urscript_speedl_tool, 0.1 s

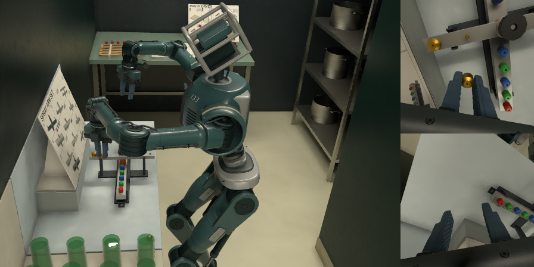R -280 827 1740, -10 99 -12, 76 0 -65, 44. L -318 904 1366, 1 100 0, 95 -1 -32, 17. Base. Camera 1043, 3 50 87, 100 -6 0

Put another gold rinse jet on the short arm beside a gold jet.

speedl(in_tool([0.000, 0.000, 0.000, 0.00, 0.00, 0.00]), a=5) # right
rq_move(153) # right
speedl(in_tool([0.144, -0.013, -0.027, -0.01, 0.00, -0.51]), a=5) # left
rq_move(255) # left
set_base([0.000, 0.000, 0.00])
